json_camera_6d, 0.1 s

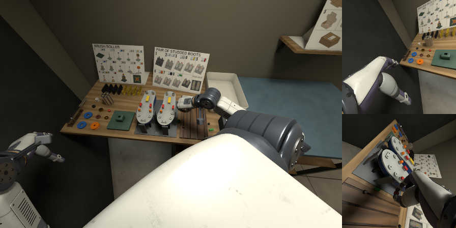R 75 -21 680, 8 27 96, -97 -22 14, 2, tips 16 33 124, 17 56 126, 6 45 63, -10 43 56, -22 42 51. L -437 126 426, -5 41 91, 69 67 -27, 96, tips 15 12 123, 21 -106 124, 4 -106 125, -13 -107 122, -28 -104 102. Base. Head -40 54. Camera 672, 0 -58 -81
{"right": {"position": [0.075, -0.021, 0.680], "rotation": [-0.245, 0.938, -0.245, -0.967, -0.217, 0.137], "gripper": 0.002, "thumb": [0.016, 0.033, 0.124], "index": [0.017, 0.056, 0.126], "middle": [0.006, 0.045, 0.063], "ring": [-0.010, 0.043, 0.056], "little": [-0.022, 0.042, 0.051]}, "left": {"position": [-0.437, 0.126, 0.426], "rotation": [0.723, -0.616, 0.312, 0.689, 0.674, -0.267], "gripper": 0.096, "thumb": [0.015, 0.012, 0.123], "index": [0.021, -0.106, 0.124], "middle": [0.004, -0.106, 0.125], "ring": [-0.013, -0.107, 0.122], "little": [-0.028, -0.104, 0.102]}, "base": [0.000, 0.000, 0.000], "head": [-0.689, 0.948]}

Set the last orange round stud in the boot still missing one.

{"right": {"position": [0.031, -0.024, 0.666], "rotation": [-0.129, 0.957, -0.261, -0.991, -0.118, 0.056], "gripper": 0.000, "thumb": [0.017, 0.043, 0.121], "index": [0.017, 0.047, 0.122], "middle": [0.006, 0.045, 0.063], "ring": [-0.010, 0.043, 0.055], "little": [-0.021, 0.042, 0.051]}, "left": {"position": [-0.437, 0.126, 0.426], "rotation": [0.723, -0.616, 0.311, 0.689, 0.674, -0.267], "gripper": 0.096, "thumb": [0.015, 0.012, 0.123], "index": [0.021, -0.106, 0.124], "middle": [0.004, -0.106, 0.125], "ring": [-0.013, -0.107, 0.122], "little": [-0.028, -0.104, 0.102]}, "base": [0.000, 0.000, 0.000], "head": [-0.689, 0.948]}
